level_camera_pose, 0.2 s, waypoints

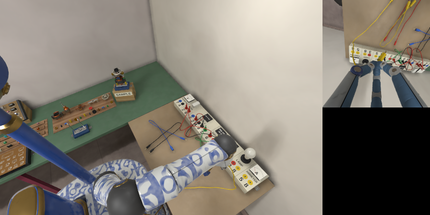R 186 737 288, 14 97 19, -24 -16 96, 0, tips 0 -6 148, 4 4 149, -7 5 149. Base. Camera 1052, -8 76 64, 99 10 0
R546684322514597519476484596000t500500500i500500500m500500500 B500500500

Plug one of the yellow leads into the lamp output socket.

R562699326545589500470515594003t500512494i486490491m514490491
